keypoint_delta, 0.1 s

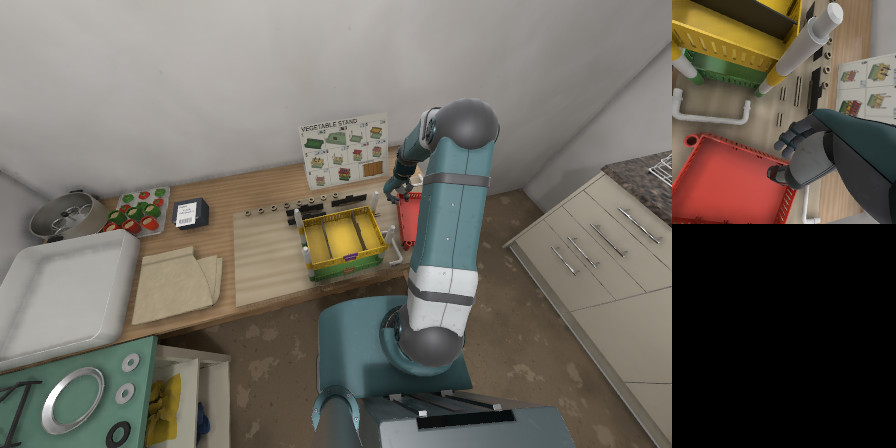R 258 722 570, 58 81 -10, -74 57 35, 23, tips 15 28 124, 24 67 126, 6 66 125. Base. Head -4 58. Camera 895, 0 84 54, 100 0 0

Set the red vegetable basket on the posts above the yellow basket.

R517544499507497523503499505t500500500i500500500m500500500 B500500500
